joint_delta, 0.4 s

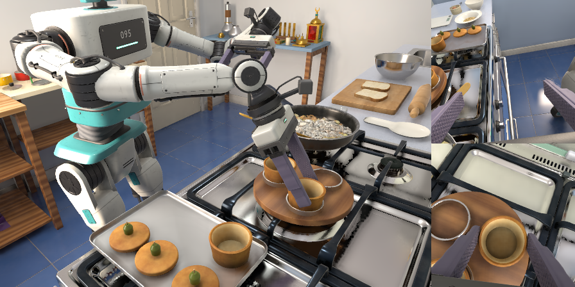R joints 86 23 -82 49 -111 65 28, 751 -235 105, 50 0 -86, 1 -100 1, 75. L joints 58 37 -33 90 111 -94 123, 460 91 216, -17 -80 -57, -97 24 -5, 128. Torso joints 381. Base. Camera 811 -785 493, -38 80 -47, 91 42 -3

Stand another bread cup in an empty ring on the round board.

R499500500500500500500515 B500500500
